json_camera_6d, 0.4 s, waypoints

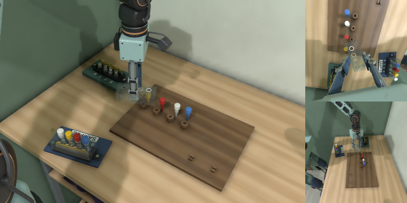R -48 -41 852, -2 72 69, -13 68 -72, 45. Base. Camera 676, 3 -72 -69
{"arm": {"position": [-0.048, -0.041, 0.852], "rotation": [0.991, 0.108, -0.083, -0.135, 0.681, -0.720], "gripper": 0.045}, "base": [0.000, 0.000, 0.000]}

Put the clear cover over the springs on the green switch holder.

{"arm": {"position": [-0.070, -0.072, 0.879], "rotation": [0.894, -0.291, 0.340, 0.447, 0.626, -0.639], "gripper": 0.042}, "base": [0.000, 0.000, 0.000]}
